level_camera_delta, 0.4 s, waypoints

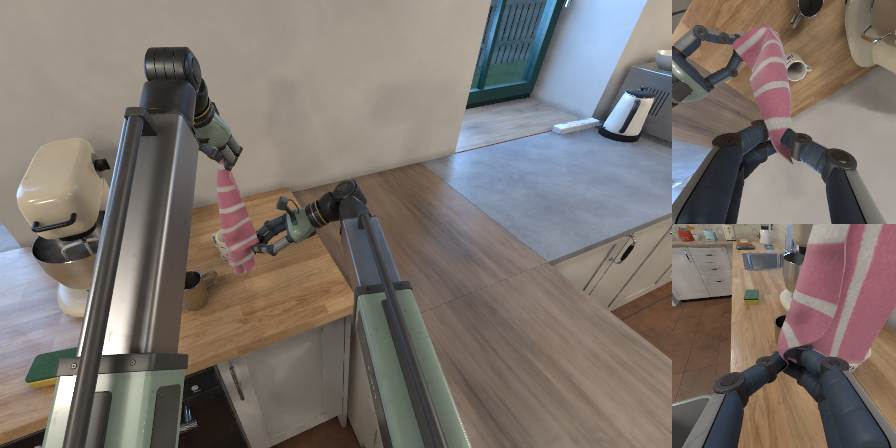R -182 552 601, -86 49 -9, -15 -8 99, 0, tips 0 -6 146, 12 4 148, -12 4 148. L -238 350 646, -3 85 52, -95 -19 27, 0, tips 0 4 143, 12 -6 145, -12 -6 145. Camera 745, 0 63 78, 100 0 0

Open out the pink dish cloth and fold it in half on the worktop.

R543477536515502479500t500516492i500487494m500486493 L488513510504447470500t500495497i500507497m500508497
